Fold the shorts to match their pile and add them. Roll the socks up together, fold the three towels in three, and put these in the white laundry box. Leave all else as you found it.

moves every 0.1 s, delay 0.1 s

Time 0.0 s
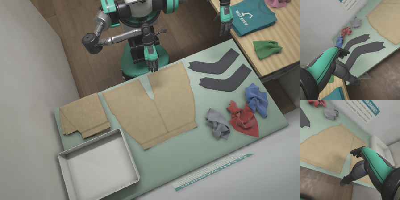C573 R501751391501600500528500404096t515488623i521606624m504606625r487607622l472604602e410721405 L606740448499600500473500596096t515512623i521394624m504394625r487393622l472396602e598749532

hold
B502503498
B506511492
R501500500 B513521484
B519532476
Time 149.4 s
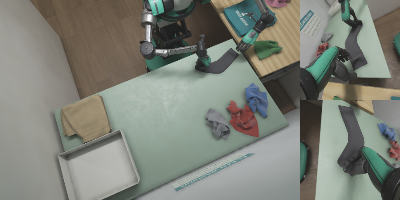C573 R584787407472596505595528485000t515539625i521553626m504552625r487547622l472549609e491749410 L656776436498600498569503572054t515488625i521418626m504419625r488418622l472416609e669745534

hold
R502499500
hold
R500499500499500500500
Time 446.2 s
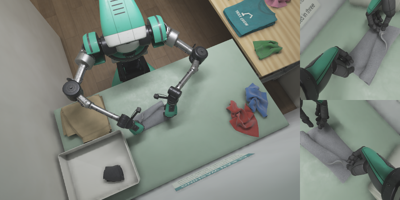C573 R476787298492591541569534437002t516543622i520560625m505560625r487554621l472556609e387729334 L519783318485596523498476597010t514466624i522440626m503442626r488441622l472440609e571750401

L494500515495493495500i500489500m500488500r500488500l500490500
L494500515495493495500m500493500l500492500
L493500515495493495500
L494501514495493495500t501501501
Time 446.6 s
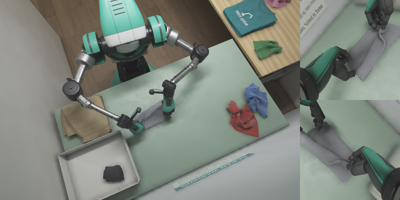C573 R476787298492591541569534437002t516543622i520560625m505560625r487554621l472556609e387729334 L517783324491599514485485598038t514480624i521427625m504426625r488426622l472425609e573750404

L494501513495493495500
L495501510495493495500
L497501508496494496500t500501500i500498500m500499500r500498500l500498500
L498505504499496498500
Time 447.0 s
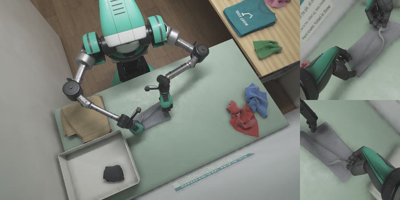C573 R476787298492591541569534437002t516543622i520560625m505560625r487554621l472556609e387729334 L515784328497600506475494597039t515480625i521426625m504426625r488426622l472424609e574750405

L499509502i500499500
L500514501502500500500e500501500
L500516501502500500500t500498500i500502500m500502500r500502500l500502500
L500511499t500495499m500501500r500506500l500506500
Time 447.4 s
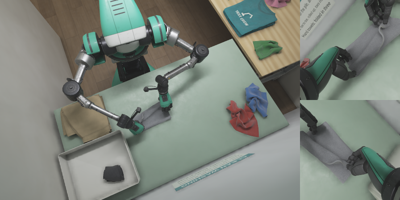C573 R476787298492591541569534437002t516543622i520560625m505560625r487554621l472556609e387729334 L515788329498600507472493596041t515481625i521425625m504425625r487424622l472422609e574751405

Lt500497500i500502500m500502500r500502500l501501500
L500500499t501492499i500504500m500502500r500505500l501505500
L500500499t502481496i499510498m500505499
Lt503469490i499517496m500509498r500505500l500505500
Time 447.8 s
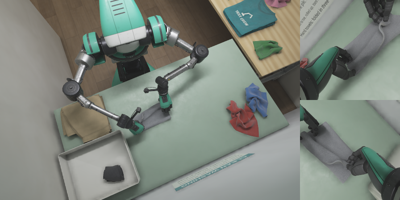C573 R476787298492591540569534437002t516543622i520560625m505560625r487554621l472556609e387729334 L515790329498600507472493596031t515475624i521429625m504428625r487429622l473427609e574751405

L500500499t503471488i499517495m500510497r500504500l500504500
L501500499t502482493m500509498r500505500l500505500
L501500498499500500500t501489496i500511498r500505500l500505500
Lr500504500l500504500
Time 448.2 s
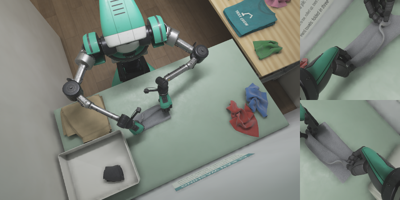C573 R476787298492591541569534437002t516543622i520560625m505560625r487554621l472556609e387729334 L515790328498600507472493596007t517458620i520436624m504435624r488435622l473433610e573751405

L500500499m501506499r500504500l500504500
L500500499t500490496r500503500l500504500
L500500498499500500500t500488496i500511497m500506499r500503500
Lt500485494i500512496m500506498
L501500499499500499500t501481492i499515495m500507497l500501500
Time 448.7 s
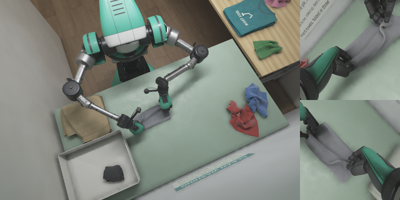C573 R476787298492591541569534437002t516543622i520560625m505560625r487554621l472556609e387729334 L515790327498600506472494596006t517459621i521438625m504437625r488440622l473439609e573752405

L501500499499500499500t501478490i499517494m501509497r500501500l500502500
L501500498t502477489r500501500
L500500499498500500500t502477488i499518493m501510496r500502500
L500500500497500499500t502476488i499519493m500510496r500502500l500501500
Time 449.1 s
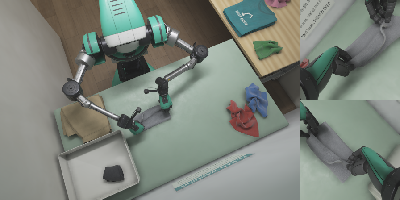C573 R476787298492591541569534437002t516543622i520560625m505560625r487554621l472556609e387729334 L515790327499600504472495596004t517458621i521438625m504438625r488442622l472441609e573752405

L500500501497500499500
L500499500r500501500l500501500
L500499500t502476488i499520493m501511496r500501500l500502500
Li499520492r500501500
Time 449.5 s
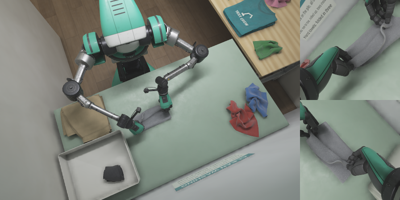C573 R476787298492591541569534437002t516543622i520560625m505560625r487554621l472556609e387729334 L515790326500600501472499596004t517457621i521438625m504439625r488444622l472442609e574752406

L500499500t502475487r500501500
Li500521492r500501500
L500499500m500511495r500501500
hold
Lt502474487r500501500l500501500
hold
L500499500
R500498499499502500500 L503494496502502503500t502473486i499521491m501511495r500501500
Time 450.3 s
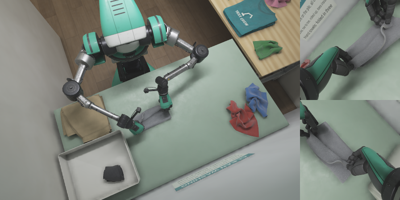C573 R476787298492591541569534437002t516543622i520560625m505560625r487554621l472556609e387729334 L515790326500600501472499596003t517457622i521439626m503440625r488446622l472444609e574752406

R500497498499504500500 L505489492504504507500l500501500
R501497498498504500500 L507488489504505508500
R501498498498504500500 L508492488505505508500
R501500497498504500500 L509498485508504509500
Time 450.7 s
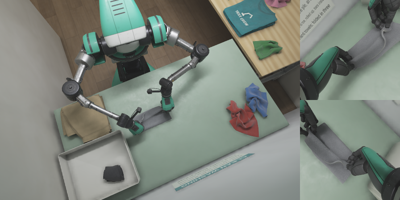C573 R476786297494592539567533433002t516543622i521560625m505560625r487554621l472556609e387728334 L517786324493600505477493597003t518458622i523439626m504440625r488447622l472445609e574751406

R500502495498504500500 L510503482510503509500i497521492
R501503496497504500500 L509505482512502509500
R501503496497503500500 L508505484511502508500t501473486
R501501498496502500500t502518492i500486495m500494498r500503500l500503500 L505503490t500481491i499515494m501507497r500497500l500497500
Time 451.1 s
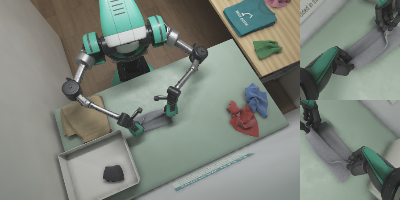C573 R477787295496593536562530428002t516543622i521560625m505560625r487554621l472556609e387728334 L520787317479595522484475595003t518458623i521439626m504441625r488447622l472445609e572751402

R501500499495500499500t500500499i500496498m499500499r500508501l500507500 L502501496499501500500t498498498i500505497m500500499r500492500l500494500
R501499500495499499500t499488502i500503500m499504500r500509500l500509500 L500499499496501498500t497510501i500497499m500495500r500489500l500491500
R500499499495499499500t499486502i500505500m500504500r500508500l500508500 L500499500495500497500t497512502i500497500m500495500l501493500
R500499499495500499500t499487502m500504501 L500499499495500497500t497511501i500496500m500496500l500494500
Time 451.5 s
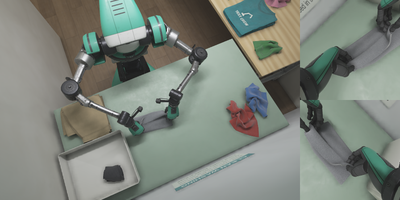C573 R477788295497595530563525426010t515537623i521561625m504562625r487562622l472564609e386727335 L521787315479595522486475596012t516465623i521438625m504438625r488438622l472438609e571751401

R500500499495500498500t500494501 L500500499496500497500t499506501r500498500l500496500
R501500500495500498500t500493500i500506500m500506500r500506500l500506500 L500500499496501497500t500507500i500493500m500494500r500493500l500492500
R501499499495500498500t500493500i500508500m500508500r500508500l500508500 L501499499495501497500t500507500i500492500m500492500r500492500l500491500
R501498499494499499500i500506500m500506500 L501499499494500497500t500505500m500494500e503496504
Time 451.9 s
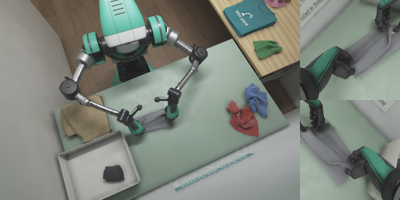C573 R478788294500597523563518425027t515525624i521568625m504568625r487568622l472570609e384727335 L522787314483597516485482597028t515475624i521432625m504432625r488432622l473430610e572751402

R501498498494499498500 L500498499494500497500r500497500
R500498499494500498500e496495502 L500497499495500497500
R500497500494500498500 L499497500495501497500
R500493502495498498500 L500494501495502498500
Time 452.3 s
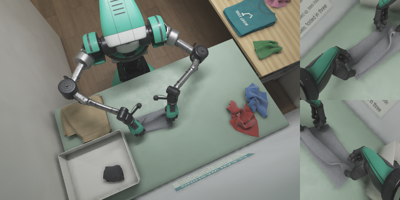C573 R478787293502599516564511424036t514521624i521572625m504572625r487573622l472574609e382726336 L522787313487599509485489598036t514479624i521427625m504428625r487427622l472425609e573750403

R499489503496497497500 L499489503495503499500
R498483504496497496500 L499482504494503499500
R497480504496497496500 L498480505494503499500
R498485503497498498500 L499485504
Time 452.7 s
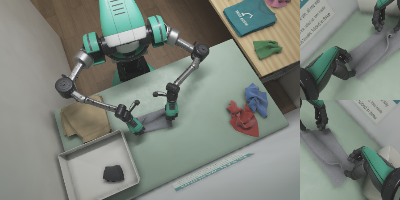C573 R478782294506599508567502426036t514521624i521572625m504572625r487573622l472574609e378725337 L522782314490599501489498599036t514479624i521427625m504428625r487427622l472425609e574750406

L500494502499501500500
hold
hold
L498506500502496498500
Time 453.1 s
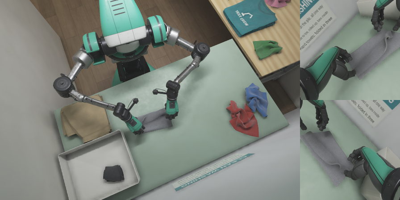C573 R478779294507600507568500427036t514521624i521572625m504572625r487573622l472574609e377724338 L522779315490600499490500600036t514479624i521427625m504428625r487427622l472425609e575749407

L496511501504492495500
L495514501504490493500
L497512500504490494500
L499512500504493497500
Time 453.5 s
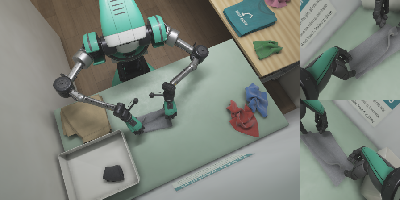C573 R478779294507600507568500427036t514521624i521572625m504572625r487573622l472574609e377724338 L521783315496600502481497598036t514479624i521427625m504428625r487427622l472425609e573749403

L500511500504497499500
L500511500504500500500
L500509500504501501500t501498500i500502500m500501500r500502500l500502500
L500505499t501496499i500501500r500505500l500505500
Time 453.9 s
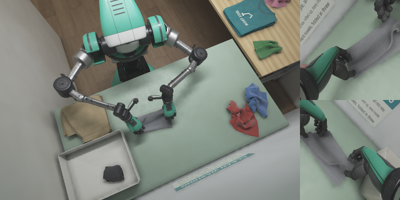C573 R478779294507600507568500427036t514521624i521572625m504572625r487573622l472574609e377724338 L521788315498600509475491597036t514479624i521427625m504428625r487427622l472425609e571751400

Lt501490498i500504499m500502499
Lt500498500i500503500m500503500r500502500l500502500
L500500500499500499500t500493499i500503500m500502500r500502500l500502500
Lt500502501i500499501m500500501
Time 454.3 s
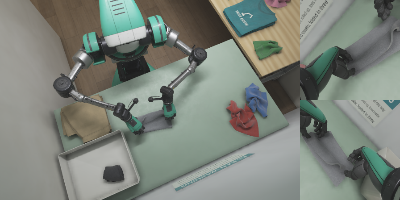C573 R478779294507600507568500427036t514521624i521572625m504572625r487573622l472574609e377724338 L521789315497599510476490596027t515473624i521431625m504431625r488432622l472430610e570751400

L500500500499500500500t500499501i500503501m500504501r500503500l500503500
L500499500499500500500t500500501i500504500
Lt500497501i500506500m500506500r500504500l500504500
L500500499498500500500t500492498i500505499m500503499r500505500l500506500
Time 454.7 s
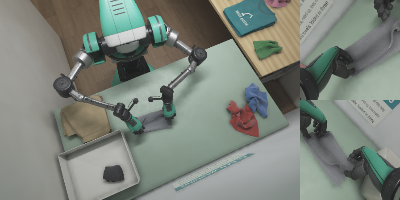C573 R478779294507600507568500427036t514521624i521572625m504572625r487573622l472574609e377724338 L521789315498600509476491597022t515472624i521434625m504434626r488435622l472433610e571751400

Lt501481494i499510497m500505498r500506500l500506500
L500500500498500499500t503471488i499516495m500509497r500505500l500505500
Lt504472487i499516494m500509497
L500500500498499499500r500502500
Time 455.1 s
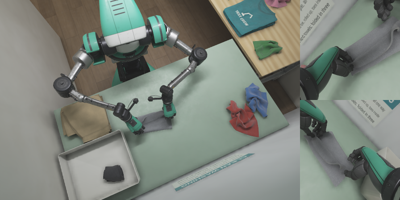C573 R478779294507600507568500427036t514521624i521572625m504572625r487573622l472574609e377724338 L521789314499600506476494597001t516458621i521442624m504441624r488441622l472440610e571752400

L501500500497499500500t503477489i499515495m501506498r500502500l500502500
L500499501498500500500i499516494r500502500
Lt503477488i500517494m501507497r500503500l501503500
Lt504476487i500518493m500508497
